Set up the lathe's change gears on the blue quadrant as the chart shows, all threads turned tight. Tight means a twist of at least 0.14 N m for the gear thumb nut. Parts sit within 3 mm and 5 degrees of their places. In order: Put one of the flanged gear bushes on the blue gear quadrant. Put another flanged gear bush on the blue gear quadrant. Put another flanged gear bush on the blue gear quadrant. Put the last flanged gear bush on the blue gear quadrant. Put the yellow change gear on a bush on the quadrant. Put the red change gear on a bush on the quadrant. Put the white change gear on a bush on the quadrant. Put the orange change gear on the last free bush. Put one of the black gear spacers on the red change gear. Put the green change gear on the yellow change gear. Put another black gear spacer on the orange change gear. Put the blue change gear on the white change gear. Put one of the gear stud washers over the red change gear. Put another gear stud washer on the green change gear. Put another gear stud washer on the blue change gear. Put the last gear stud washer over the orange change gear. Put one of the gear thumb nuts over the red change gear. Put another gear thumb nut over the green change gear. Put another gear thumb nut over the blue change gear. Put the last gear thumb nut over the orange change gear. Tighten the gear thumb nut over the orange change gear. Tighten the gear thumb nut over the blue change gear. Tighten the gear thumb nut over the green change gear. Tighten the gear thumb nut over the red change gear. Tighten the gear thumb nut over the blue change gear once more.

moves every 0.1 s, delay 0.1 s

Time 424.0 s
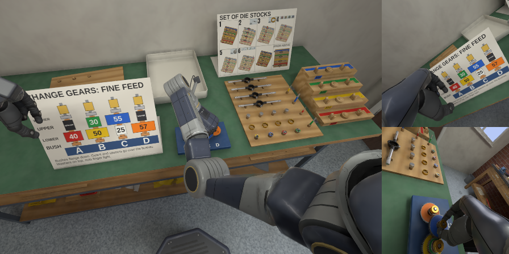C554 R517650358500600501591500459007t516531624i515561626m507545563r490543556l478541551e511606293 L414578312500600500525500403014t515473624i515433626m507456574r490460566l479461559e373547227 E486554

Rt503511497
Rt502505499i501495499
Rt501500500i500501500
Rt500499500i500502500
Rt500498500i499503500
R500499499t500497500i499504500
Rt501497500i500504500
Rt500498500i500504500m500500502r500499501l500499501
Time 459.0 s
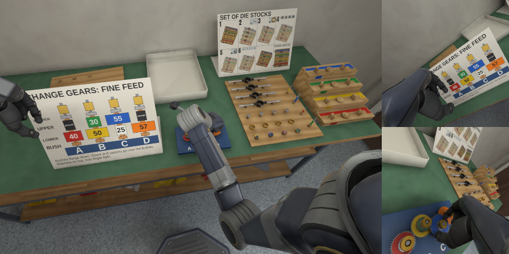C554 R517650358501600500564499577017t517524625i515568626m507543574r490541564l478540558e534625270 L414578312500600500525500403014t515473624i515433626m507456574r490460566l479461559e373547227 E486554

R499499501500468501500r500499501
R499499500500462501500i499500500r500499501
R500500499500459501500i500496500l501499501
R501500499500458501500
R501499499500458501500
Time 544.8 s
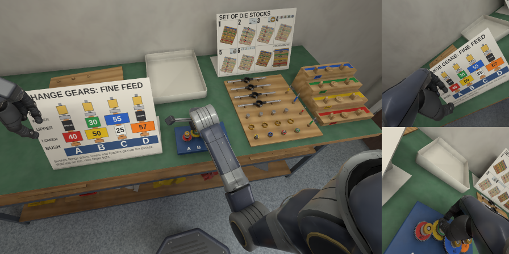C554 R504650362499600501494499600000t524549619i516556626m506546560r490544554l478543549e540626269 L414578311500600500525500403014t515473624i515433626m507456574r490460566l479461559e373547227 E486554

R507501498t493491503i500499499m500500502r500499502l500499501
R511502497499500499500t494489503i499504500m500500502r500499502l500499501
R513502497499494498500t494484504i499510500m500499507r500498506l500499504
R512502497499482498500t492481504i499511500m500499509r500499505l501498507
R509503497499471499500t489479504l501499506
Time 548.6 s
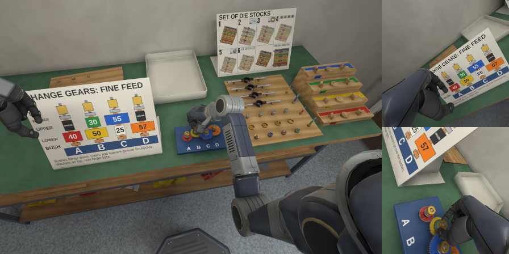C554 R506650361500600500426500567006t516531624i516560626m507544572r490541564l479539558e541625275 L414578312500600500525500403014t515473624i515433626m507456574r490460566l479461559e372547227 E486554

Rm500500497r500500497
Rt503531487m500500497r500500497l500500498
Rm500500497r500500497l500500498
R502499499500501500500
R502499499500506500500m500500497r500501497l500501498
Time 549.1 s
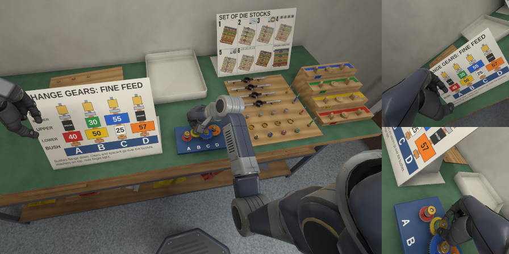C554 R506650361500600500426500567005t516532624i516560625m507544568r490540560l479539554e541625275 L414578312500600500525500403014t515473624i515433626m507456574r490460566l479461559e372547227 E486554

R501499499500512500500
R501499499500516500500m500500497l500501498
R502499499501516500500
R502499500501516500500m500501498r499501499l500501499
R502499500500516500500
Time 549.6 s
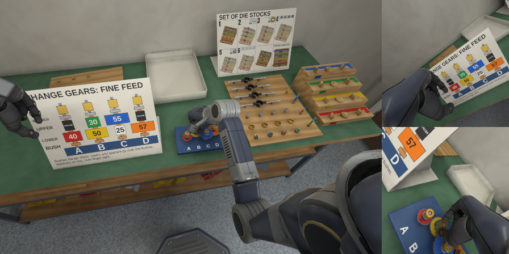C554 R506650361500600500442500581005t512532624i516560625m507544564r490541557l479540552e542626271 L414578312500600500525500403014t515473624i515433626m507456574r490460566l479461559e372547227 E486554

R502499500500517500500t508531487i506469485r500502499l500501500
R503499500500517499500
R503499500500516499500t512531487i506470485l500501500
R503499500500516500500
R503499500501516500500
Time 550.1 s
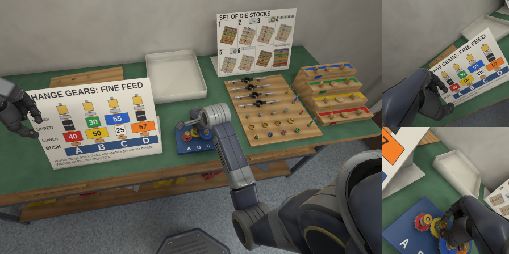C554 R506650361500600500469500595005t509532623i517559625m507545563r490543556l478542551e542626269 L414578312500600500525500403014t515473624i515433626m507456574r490460566l479461559e373547227 E486554

R503499499501517500500
R503499499500517499500t513532486
R503499500499516499500
R503499499500510500500t514532486
hold
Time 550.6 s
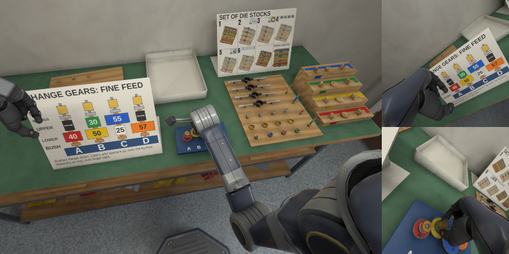C554 R506650361501600500498500600005t510532624i516559625m507545562r490543556l478542551e540626269 L414578312500600500525500403014t515473624i515433626m507456574r490460566l479461559e373547227 E486554

hold
Rt514532486i506471486
Rt511525491i504478491
Rt504509498i501492498
Rt500499500i500501500
Rt500498500i500502500
Rt500497500i499502500
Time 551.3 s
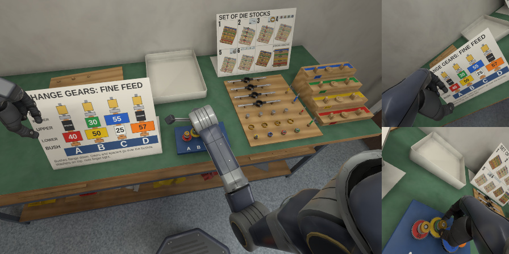C554 R506650361500600501501499600007t511531624i516561626m507545562r490543556l478542551e540626269 L414578312500600500525500403014t515473624i515433626m507456574r490460566l479461559e372547227 E486554

Rt501496500i500503500
Rt502496500i499505499m500499505r500498504l501498502
Rt503498500m500499504l500499503
Rm499499507r500498507l501498505
Rt502500500i500501500m499500504r500500504l500499503
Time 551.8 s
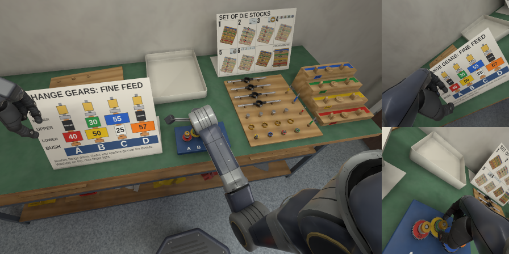C554 R506650361500600500501500600014t512526624i515566625m507544566r490542559l478541553e540626269 L414578312500600500525500403014t515473624i515433626m507456574r490460566l479461559e372547227 E486554

R501500500500498500500m500501504r500500504
R501500500500486500500m500500502l500500502
R501500499499473500500m500500502r500500502
R502500499499463500500m500500502
R502499499500457501500m500500502r500499501l500500502
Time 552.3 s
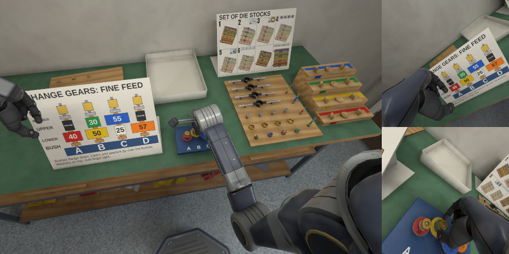C554 R506650361501600500480501598015t514526624i515568625m506544571r490541564l478540557e541626269 L414578312500600500525500403014t515473624i515433626m507456574r490460566l479461559e372547227 E486554

R502498499500459501500m500500502
R501499499500466501500r500499501
R500499500501480501500m500500501l501500501
R501499500501493500500
hold
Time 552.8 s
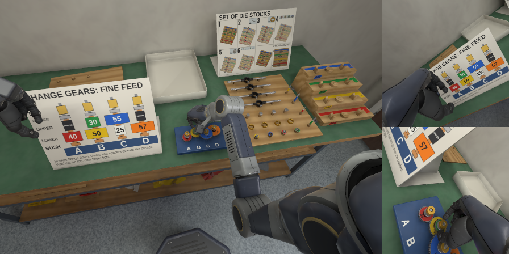C554 R506650361500600500426500567015t514526624i515568625m506544574r490540566l478539559e541625275 L414578312500600500525500403014t515473624i515433626m507456574r490460566l479461559e372547227 E486554

hold
hold
hold
Rt501503500i500497500
Rt501504500i500496500
Ri500496500
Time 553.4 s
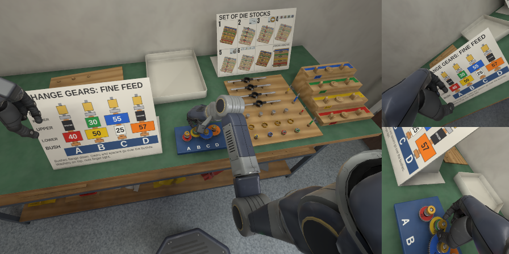C554 R506650361501600500425500567013t515527624i515566625m506544574r490540566l479539560e541625275 L414578312500600500525500403014t515473624i515433626m507456574r490460566l479461559e372547227 E486554

Rt500503500i500496500
Rt500503500i500496500
Rt500500501i500496500
Rt501504499i501495499
Rt502517495i503484494m500500498r500500498l500500498
Rt503528489i505474488m500500497r500500497
Rt503530487i505472486m500500497l500500497
Rt503531487i505471486m500500497r500500497
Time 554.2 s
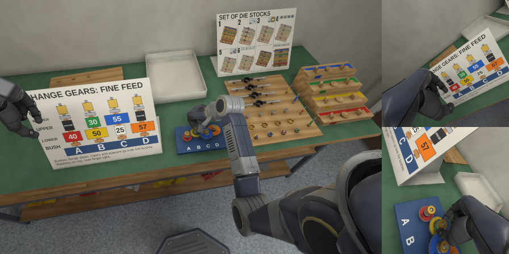C554 R506650361501600500425500567005t515532624i516560625m507544572r491540564l479540558e541625275 L414578312500600500525500403014t515473624i515433626m507456574r490460566l479461559e372547227 E486554

Rm500500497r500500497l501500498
Ri505471486m500500497r500500497l501501498
Rm500500497r500500497l501501498
R501499498500501500500m500500497l500500498
R501499499500507500500t504531486m500500497r499501497l500500498
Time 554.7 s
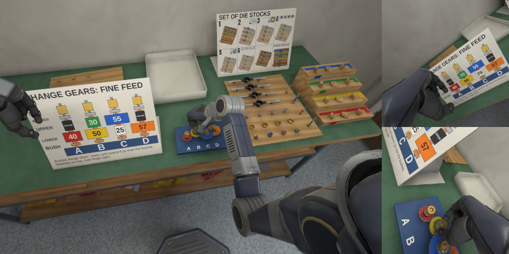C554 R506650361501600500426500567005t515532624i516560625m507544567r491540560l479540554e541625275 L414578312500600500525500403014t515473624i515433626m507456574r490460566l479461559e372547227 E486554

R501499499500513500500
R501499499500516501500m500500497l500501498
R501499499500517501500
R501499499500517500500m500501498r500501499
R501499500500516499500t509530487l500501499
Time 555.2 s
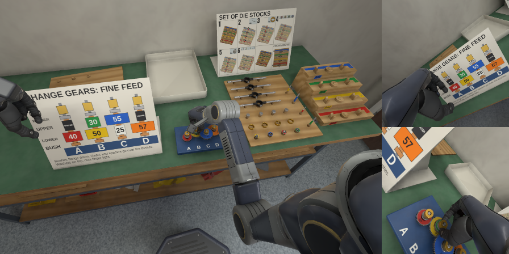C554 R506650361500600500445500584004t512533624i516560625m507544563r490541557l479541552e542626271 L414578312500600500525500403014t515473624i515433626m507456574r490460566l479461559e372547227 E486554

R501499499500516500500
R500499499500517500500t509523491i504478491r500501499
R500499499500517500500t509524490i504477490r500502499
R500499499500516500500t511527489i505474489
R500499499500516500500t512530487i504471486
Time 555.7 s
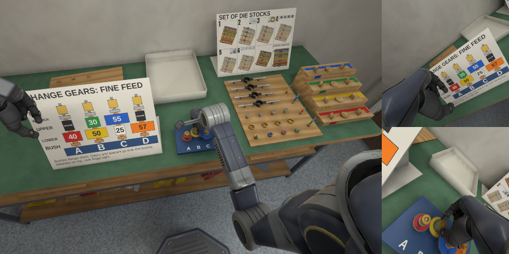C554 R506650361500600500474500596004t510533623i519560625m507545562r490543556l478542551e541626269 L414578312500600500525500403014t515473624i515433626m507456574r490460566l479461559e372547227 E486554

R500499499500515499500
R498499498500509500500t512529487i505473487
Rt513529487
R495499498500500500500
hold
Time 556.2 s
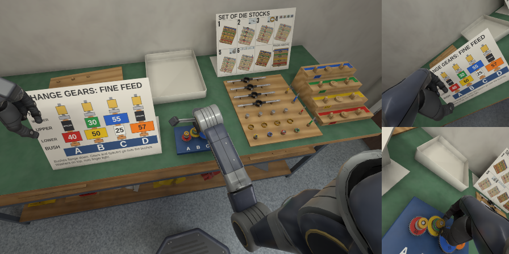C554 R507650361501600500492500600001t513536623i517558625m507545562r490543556l478542551e540626269 L414578312499600500525500403014t515473624i515433626m507456574r490460566l479461559e372547227 E486554

hold
R499499499500500500500
hold
Rt505526488i504473486
Rt504520491
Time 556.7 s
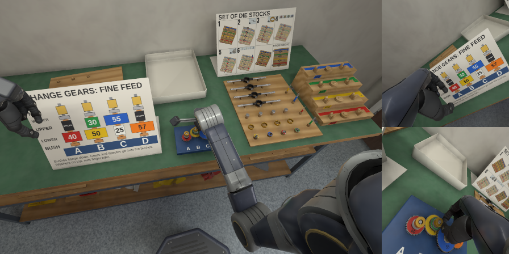C554 R508650362502600500493500600000t514544620i518553623m507545562r490543556l478542551e540626268 L414578312499600500525500403014t515473624i515433626m507456574r490460566l479461559e372547227 E486554

hold
Ri504475487
Rt506518491
hold
Rt506516491i505476487m500500501
Rt505505497i503488494m500500503r500498502l500499501
Rt503487502i500506501m500497506r500498507l501498505
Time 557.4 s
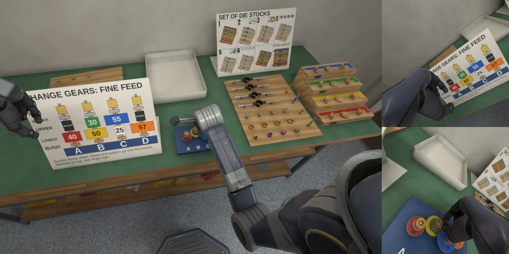C554 R508650362501600500493500600000t511546620i517553624m507545563r490543556l478542551e540626268 L414578312499600500525500403014t515473624i515433626m507456574r490460566l479461559e372547227 E486554

Rt502477504i498517503m499500507r500498506
Rt502473505i497519503m499500506l500499503
Rt505476505i498512502m500500505r500500502l500500502
Rt503491502m500499504r500500502
Rt501501501i500500499m500500502r500500502l500500502
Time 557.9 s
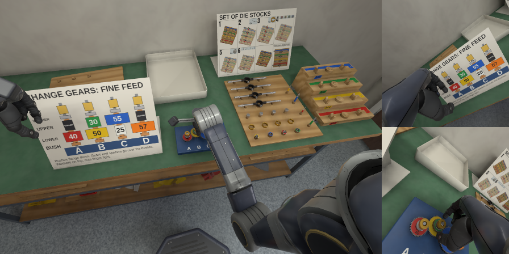C554 R507650361501600500492500600023t515520624i515572627m506543572r490541563l478540556e541626269 L414578312500600500525500403014t515473624i515433626m507456574r490460566l479461559e373547227 E486554

Rt500505500m500500501r500500502
R502500500t499505500r500500502l500500502
hold
Rt500502500
Ri499500501l501499501
hold
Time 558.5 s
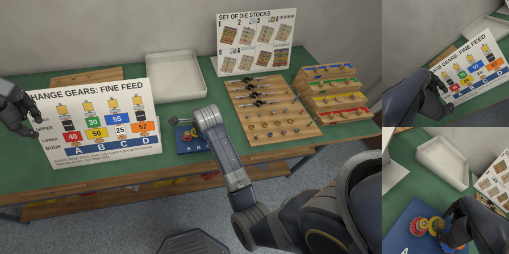C554 R507650362501600500492500600018t515525624i516571626m506543574r490540566l478540559e541626269 L414578312500600500525500403014t515473624i515433626m507456574r490460566l479461559e372547227 E486554

hold
R502500499500499501500
hold
R502499499
hold
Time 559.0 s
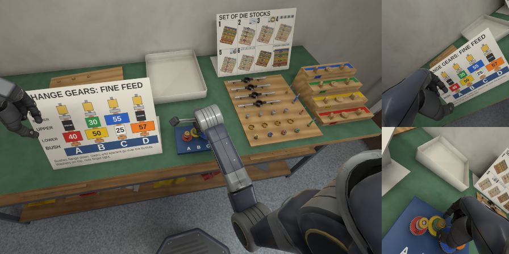C554 R507650361500600500491500600017t515525624i515571627m506543574r490540566l479539560e541626269 L414578312500600500525500403014t515473624i515433626m507456574r490460566l479461559e372547227 E486554

hold
Rt500501500i500499500
hold
R501500500500499500500
R499499499500490500500
R496499498500477500500
R496499498500469501500
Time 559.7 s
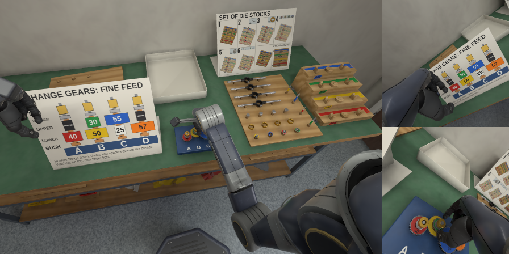C554 R507650361501600500485500599016t515526624i515571627m506543574r490540566l479539560e541626269 L414578312500600500525500403014t515473624i515433626m507456574r490460566l479461559e372547227 E486554

R499499499500467501500
R501499500500467500500
R501500499500468500500
R501499499500477501500
R502499499500490501500
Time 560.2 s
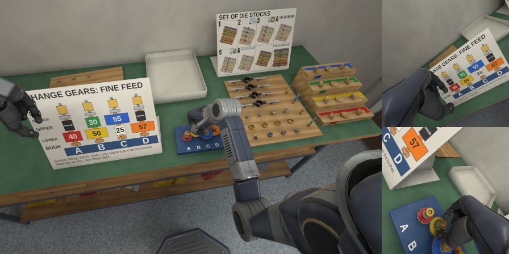C554 R506650361501600500432500573016t515526624i515571627m506543574r490540566l479539560e542625274 L414578312500600500525500403014t515473624i515433626m507456574r490460566l479461559e372547227 E486554

hold
hold
hold
hold
Rt500501500i500495500
Rt500505500i501490500
